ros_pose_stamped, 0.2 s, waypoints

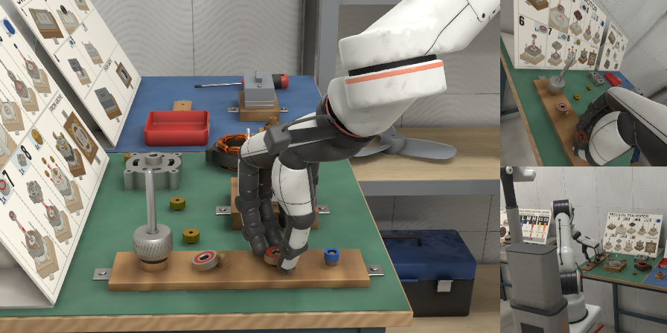R 627 153 35, 2 -4 -100, 46 -89 5, 21, tips 21 44 177, 30 86 179, 6 87 178, -18 80 173, -39 83 155. Camera 729 882 450, -9 -92 -39, -100 10 0
pose: {position: {x: 0.6274, y: 0.1529, z: 0.0352}, orientation: {x: 0.972, y: 0.235, z: 0.005, w: 0.024}}
gripper: {position: 0.0210}
thumb: {thumb_x: 0.0214, thumb_y: 0.0441, thumb_z: 0.1770}
index: {index_x: 0.0304, index_y: 0.0860, index_z: 0.1786}
middle: {middle_x: 0.0056, middle_y: 0.0869, middle_z: 0.1780}
ring: {ring_x: -0.0177, ring_y: 0.0800, ring_z: 0.1728}
little: {little_x: -0.0390, little_y: 0.0830, little_z: 0.1553}

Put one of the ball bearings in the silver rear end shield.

pose: {position: {x: 0.6276, y: 0.1526, z: 0.0352}, orientation: {x: 0.972, y: 0.235, z: 0.005, w: 0.024}}
gripper: {position: 0.0060}
thumb: {thumb_x: 0.0225, thumb_y: 0.0586, thumb_z: 0.1732}
index: {index_x: 0.0294, index_y: 0.0770, index_z: 0.1766}
middle: {middle_x: 0.0056, middle_y: 0.0834, middle_z: 0.1765}
ring: {ring_x: -0.0177, ring_y: 0.0793, ring_z: 0.1727}
little: {little_x: -0.0390, little_y: 0.0820, little_z: 0.1553}
